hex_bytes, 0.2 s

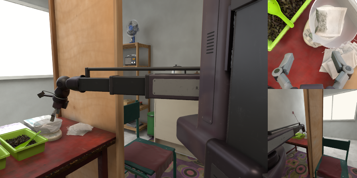R -411 246 801, -38 91 14, -11 -19 97, 70. Camera 375, 0 12 99, 100 1 0

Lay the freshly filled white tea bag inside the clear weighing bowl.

7487867A7800800800007
